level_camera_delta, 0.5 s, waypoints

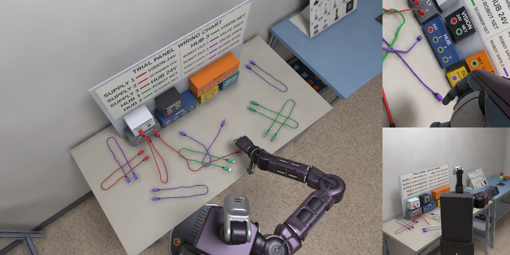R 224 1236 422, 1 91 41, -75 -27 61, 17, tips 12 18 105, 13 60 106, 5 36 62, -9 34 55, -18 33 50. Base. Camera 1322, -1 92 38, 100 1 0

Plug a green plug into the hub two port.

R494501463472555534501t500500500i500500500m500500500r500500499l500500500 B500500500
